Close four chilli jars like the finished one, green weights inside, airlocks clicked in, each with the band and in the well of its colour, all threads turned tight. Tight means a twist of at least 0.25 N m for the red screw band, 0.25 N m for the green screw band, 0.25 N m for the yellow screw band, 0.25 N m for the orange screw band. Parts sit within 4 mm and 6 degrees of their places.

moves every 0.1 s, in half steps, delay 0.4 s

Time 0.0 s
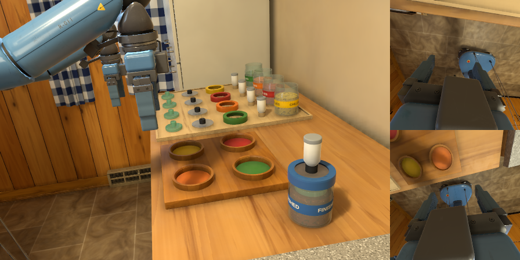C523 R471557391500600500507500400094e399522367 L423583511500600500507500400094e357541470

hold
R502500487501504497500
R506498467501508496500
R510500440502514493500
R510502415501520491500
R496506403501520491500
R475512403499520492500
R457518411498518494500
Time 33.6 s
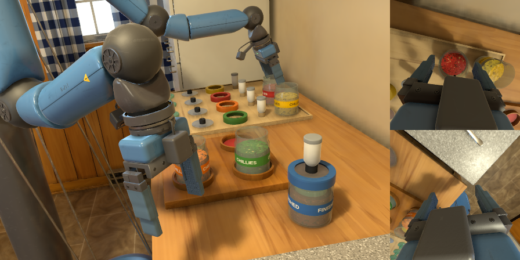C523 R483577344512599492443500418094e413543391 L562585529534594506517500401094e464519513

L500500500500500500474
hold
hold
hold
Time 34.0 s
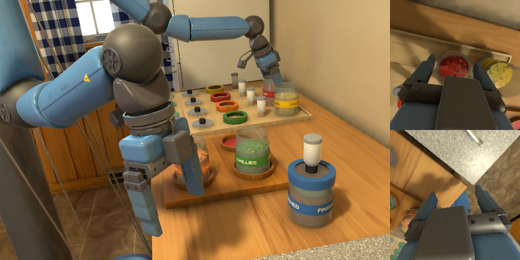C523 R483577344512599492443500418094e413543391 L562590529534594506517500401094e465519513

hold
hold
hold
L497484497
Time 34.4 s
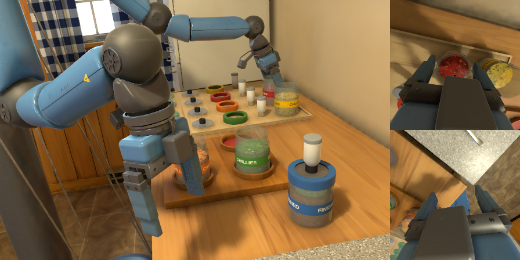C523 R483577344512599492443500418094e413543391 L562590529534594506517500401078e465519513

L496462495
L498432492
L494412487500502500500
L488400476500506500500
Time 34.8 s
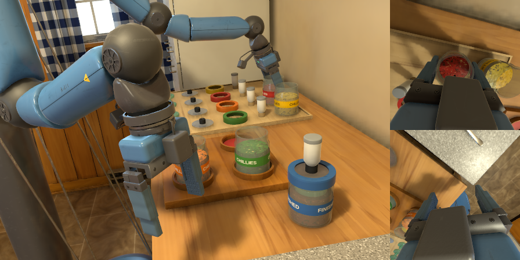C523 R483577344512599492443500418094e413543391 L562589529534594506517500401078e464519512

L482402464500508500500
L472426446500512500500
L463456424500516500500
L457482411500518500500
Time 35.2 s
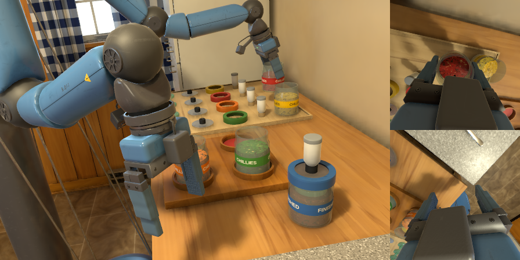C523 R483577344512599492443500418094e413543391 L561571526534594505514500401078e462522511

L455500407500520500500
L453510406500522500500
L453512406500520500500
L454510408500520500500
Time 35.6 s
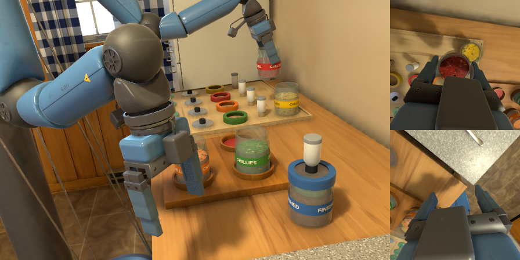C523 R483577344512599492443500418094e413543391 L552561508534594501502500400078e456527505

L454510408498520501500
L454510408498520501500
L454510408500520500500
L454510408500520500500
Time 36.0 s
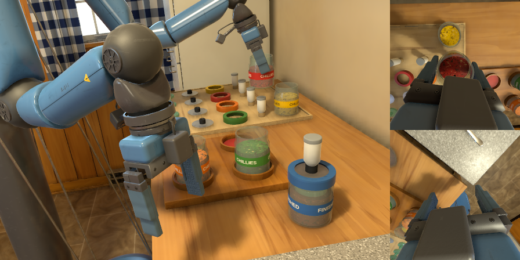C523 R483577344512599492443500418094e413543391 L543564490534594496488501401078e447532498

L454510408500520500500
L454512408500520500500
L454514410498520501500
L458526415498518501500
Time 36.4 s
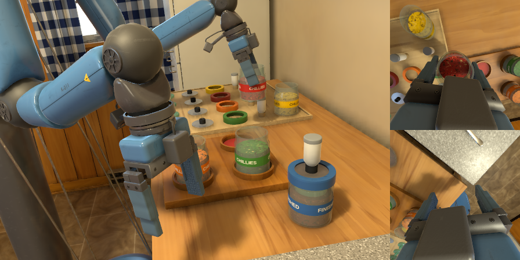C523 R483577344512599492443500418094e413543391 L533567469533594491473500404078e439535493

L464540426500516500500
L472544446500512500500
L481540468500508500500
L492526488
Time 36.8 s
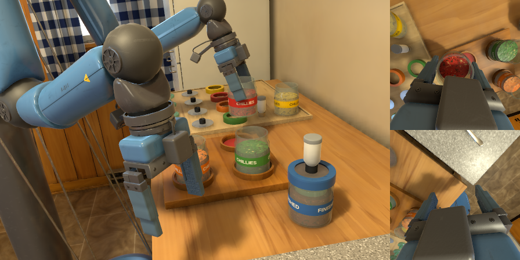C523 R483577343512599492443500418094e413543391 L523571449531594486459500409078e434537489

L497510497
hold
hold
hold
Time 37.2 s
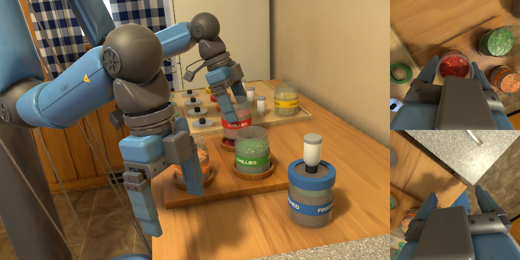C523 R483577343512599492443500418094e413543391 L518580440530594484453500412078e431538487

hold
hold
L501494502
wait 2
L498498501
L499504503497500499500
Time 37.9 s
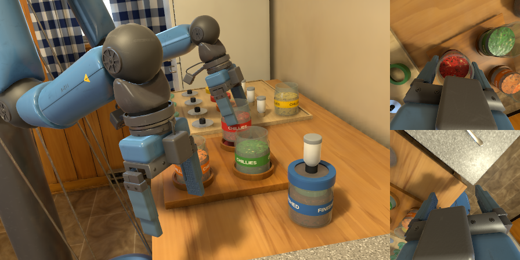C523 R483577343512599492443500418094e413543391 L519580440530594484453500412078e431537487

L499512503
L499520503
L500522500
L500520500
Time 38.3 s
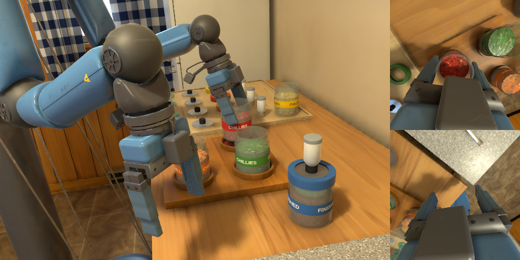C523 R483577343512599492443500418094e413543391 L519581441530594484453500412078e431538488

L499514498
L497506499
hold
L498502501
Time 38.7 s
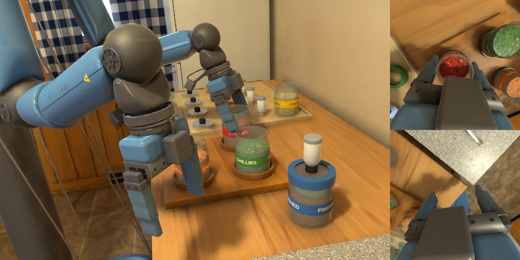C523 R483577344512599492443500418094e413543391 L519586441530594483453500412078e430538488

hold
hold
L498500501
L498500501498500501516
hold
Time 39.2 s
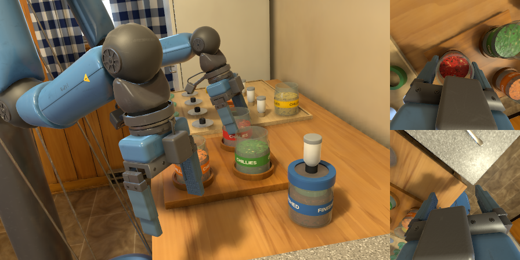C523 R483577343512599492443500418094e413543391 L519587441531594484453500412078e430538488

hold
hold
L500496500
L500476500
L503452501
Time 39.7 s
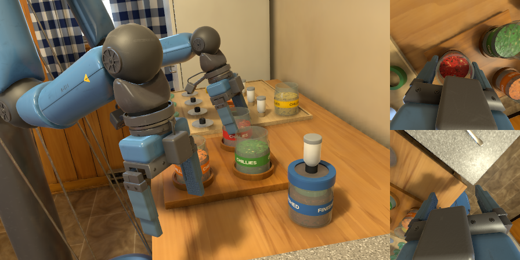C523 R483577344512599492443500418094e413543391 L519587441530594483453500412093e430538488

L507432508500498500500
L512424519500496500500
L530434541500490500500
L548452564500484500500
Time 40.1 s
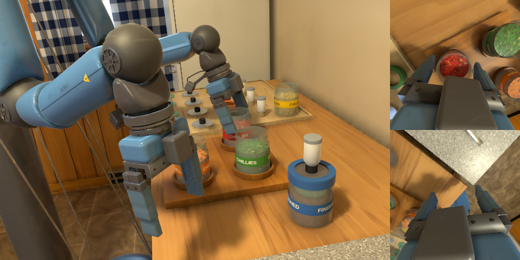C523 R483577343512599492443500418094e413543391 L519583441530594483453499412094e431538488

L559476578500482500500
L562498583503482501500
L564508582502482499500
L562510583500480500500
